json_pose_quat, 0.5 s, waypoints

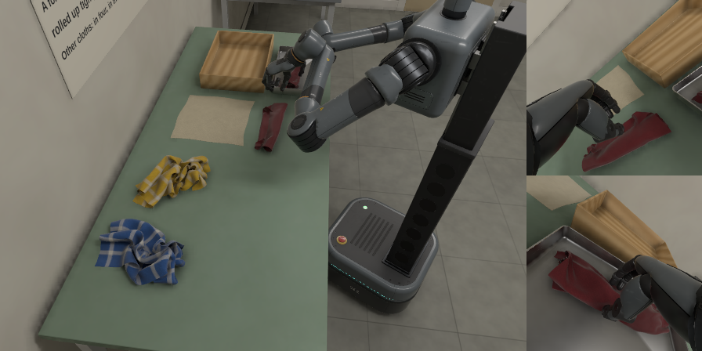R 624 -136 20, 0 0 -100, 94 34 0, 41, tips 17 17 124, 26 74 125, 6 75 124, -15 75 121. L 522 139 136, 1 0 -100, -89 -45 -1, 20, tips 17 -28 124, 25 -65 124, 6 -65 125, -13 -40 67. Base. Camera -157 1144 963, 40 -55 -73, -80 -60 1
{"right": {"position": [0.624, -0.136, 0.020], "rotation": [0.002, 0.575, 0.818, 0.000], "gripper": 0.041, "thumb": [0.017, 0.017, 0.124], "index": [0.026, 0.074, 0.125], "middle": [0.006, 0.075, 0.124], "ring": [-0.015, 0.075, 0.121]}, "left": {"position": [0.522, 0.139, 0.136], "rotation": [0.001, -0.851, 0.525, -0.005], "gripper": 0.020, "thumb": [0.017, -0.028, 0.124], "index": [0.025, -0.065, 0.124], "middle": [0.006, -0.065, 0.125], "ring": [-0.013, -0.040, 0.067]}, "base": [0.000, 0.000, 0.000]}

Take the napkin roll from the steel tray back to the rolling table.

{"right": {"position": [0.624, -0.136, 0.019], "rotation": [-0.004, 0.573, 0.820, 0.001], "gripper": 0.025, "thumb": [0.017, 0.025, 0.124], "index": [0.026, 0.064, 0.125], "middle": [0.006, 0.066, 0.124], "ring": [-0.015, 0.065, 0.121]}, "left": {"rotation": [-0.004, -0.854, 0.520, -0.002], "gripper": 0.021, "index": [0.025, -0.065, 0.125], "ring": [-0.013, -0.040, 0.066]}}
